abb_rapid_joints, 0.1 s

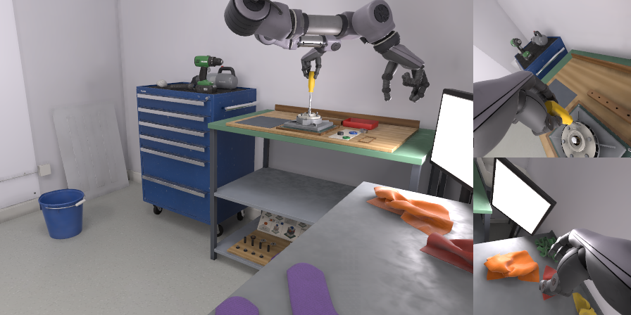R joints -21 28 114 11 -56 26, 380 -400 1120, 0 0 -100, 98 -18 0, 53, tips 15 13 124, 24 81 125, 5 81 126, -11 40 66, -27 38 59. L joints 16 10 72 -26 -103 114, 439 457 1108, 4 3 -100, 49 -87 -1, 21, tips 15 -25 124, 22 -61 126, 5 -62 125, -12 -43 55, -28 -40 51. Torso joints 795. Base. Camera -215 -1330 1243, 15 95 -29, 99 -15 1
T_ROB_R: MoveAbsJ [-21.4,28.0,114.5,10.7,-56.4,25.9], vmax, fine, tool0;
T_ROB_R: g_MoveTo 52.6;
T_ROB_R: Set_thumb [14.8,13.2,124.3];
T_ROB_R: Set_index [23.6,80.7,125.3];
T_ROB_R: Set_middle [5.0,80.9,125.7];
T_ROB_R: Set_ring [-11.3,39.7,66.0];
T_ROB_R: Set_little [-27.1,37.8,59.1];
T_ROB_L: MoveAbsJ [16.3,9.8,72.4,-25.6,-103.0,113.5], vmax, fine, tool0;
T_ROB_L: g_MoveTo 21.1;
T_ROB_L: Set_thumb [14.9,-25.3,124.1];
T_ROB_L: Set_index [21.7,-61.1,125.5];
T_ROB_L: Set_middle [5.0,-61.6,124.5];
T_ROB_L: Set_ring [-11.8,-42.7,55.2];
T_ROB_L: Set_little [-27.7,-40.0,50.9];
Set_torso [795.3];
Set_base [0.0,0.0,0.0];

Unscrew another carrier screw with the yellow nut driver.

T_ROB_R: g_MoveTo 52.9;
T_ROB_R: Set_thumb [15.4,12.5,124.1];
T_ROB_R: Set_index [23.8,81.2,125.3];
T_ROB_R: Set_middle [5.0,80.7,125.7];
T_ROB_R: Set_ring [-11.4,39.7,66.1];
T_ROB_R: Set_little [-27.1,37.8,59.2];
T_ROB_L: MoveAbsJ [16.4,9.9,72.8,-25.6,-103.4,113.2], vmax, fine, tool0;
T_ROB_L: g_MoveTo 6.7;
T_ROB_L: Set_thumb [20.5,-64.2,107.1];
T_ROB_L: Set_index [19.7,-41.5,116.9];
T_ROB_L: Set_middle [5.0,-40.9,112.8];
T_ROB_L: Set_ring [-11.6,-42.5,55.5];
T_ROB_L: Set_little [-27.4,-39.5,51.1];
Set_base [0.1,0.0,0.0];
